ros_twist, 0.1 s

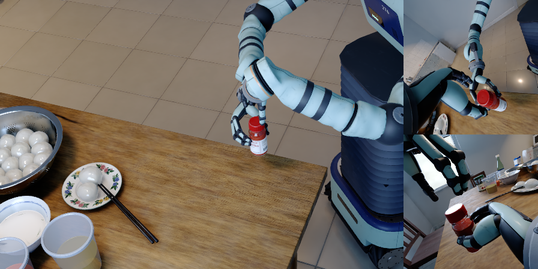R 601 167 115, -13 93 -34, 99 14 0, 36, tips 13 13 104, 17 62 105, 3 62 105. L 599 171 202, 3 0 -100, 0 100 0, 61, tips 13 -3 105, 18 -76 106, 3 -76 105. Camera 965 1173 1188, -16 -70 -70, -93 35 -14

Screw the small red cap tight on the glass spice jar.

right_twist: {linear: {x: 0.000, y: 0.000, z: 0.000}, angular: {x: 0.00, y: 0.00, z: 0.00}}
right_gripper: {position: 0.021}
right_thumb: {thumb_x: -0.007, thumb_y: -0.004, thumb_z: 0.009}
right_index: {index_x: 0.000, index_y: 0.000, index_z: 0.000}
right_middle: {middle_x: 0.000, middle_y: 0.000, middle_z: 0.000}
left_twist: {linear: {x: 0.000, y: 0.000, z: 0.000}, angular: {x: 0.00, y: 0.00, z: 0.00}}
left_gripper: {position: 0.061}
left_thumb: {thumb_x: 0.000, thumb_y: 0.000, thumb_z: 0.000}
left_index: {index_x: 0.000, index_y: 0.000, index_z: 0.000}
left_middle: {middle_x: 0.000, middle_y: 0.000, middle_z: 0.000}
